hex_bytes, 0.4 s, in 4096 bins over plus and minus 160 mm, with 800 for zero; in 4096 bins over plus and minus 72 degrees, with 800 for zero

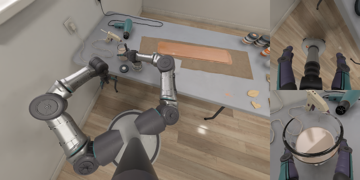R -90 535 544, -47 53 71, 84 0 55, 83, tips 0 -50 96, 8 49 97, -8 49 97. L -158 494 250, 0 100 0, 89 0 45, 83, tips 0 50 96, 8 -49 97, -8 -49 97. Camera 596, 0 92 39, 100 0 0

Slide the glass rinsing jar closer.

7FE80082E800800800435800898802800766802800766803800800800800800800000800800800800800800800800800
